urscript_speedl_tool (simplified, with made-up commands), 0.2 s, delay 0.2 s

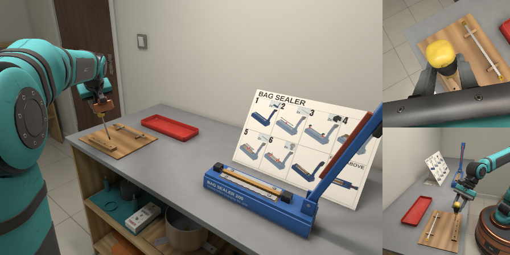R -370 324 900, -23 79 57, 84 -14 53, 33. Base. Camera 518, 1 42 91, 100 -2 0

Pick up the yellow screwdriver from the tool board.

speedl(in_tool([-0.034, 0.005, -0.037, 0.07, 0.37, 0.17]), a=5)
rq_move(203)
set_base([0.000, 0.000, 0.00])
